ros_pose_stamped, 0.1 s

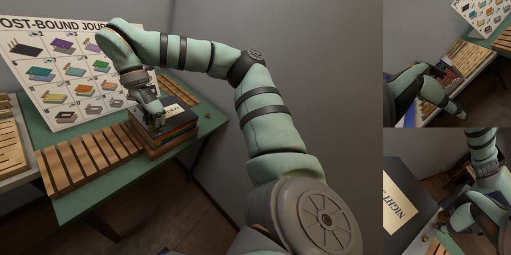R 460 -217 119, 0 2 -100, -99 -14 0, 17, tips 13 19 104, 12 60 105, 5 36 61. L 431 271 233, 0 0 -100, -100 0 0, 81, tips 13 10 103, 18 -89 104, 3 -90 105. Base. Head -44 32. Camera 225 -62 409, 41 -59 -69, -66 -72 22
right_pose: {position: {x: 0.4604, y: -0.2167, z: 0.1186}, orientation: {x: -0.754, y: 0.657, z: 0.006, w: 0.005}}
right_gripper: {position: 0.0166}
right_thumb: {thumb_x: 0.0125, thumb_y: 0.0192, thumb_z: 0.1044}
right_index: {index_x: 0.0123, index_y: 0.0603, index_z: 0.1052}
right_middle: {middle_x: 0.0055, middle_y: 0.0364, middle_z: 0.0609}
left_pose: {position: {x: 0.4309, y: 0.2706, z: 0.2330}, orientation: {x: 0.707, y: -0.707, z: 0.000, w: 0.001}}
left_gripper: {position: 0.0806}
left_thumb: {thumb_x: 0.0127, thumb_y: 0.0103, thumb_z: 0.1033}
left_index: {index_x: 0.0178, index_y: -0.0890, index_z: 0.1043}
left_middle: {middle_x: 0.0034, middle_y: -0.0895, middle_z: 0.1052}
base: {forward: 0.0000, left: 0.0000, turn_left: 0.000}
head: {pan: -0.772, tilt: 0.550}

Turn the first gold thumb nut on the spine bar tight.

right_pose: {position: {x: 0.4594, y: -0.2164, z: 0.1193}, orientation: {x: -0.882, y: 0.471, z: -0.001, w: 0.002}}
right_gripper: {position: 0.0167}
right_thumb: {thumb_x: 0.0127, thumb_y: 0.0194, thumb_z: 0.1044}
right_index: {index_x: 0.0123, index_y: 0.0598, index_z: 0.1052}
right_middle: {middle_x: 0.0055, middle_y: 0.0365, middle_z: 0.0620}
left_pose: {position: {x: 0.4307, y: 0.2706, z: 0.2331}, orientation: {x: 0.707, y: -0.707, z: 0.001, w: 0.001}}
base: {forward: -0.0001, left: 0.0000, turn_left: 0.000}
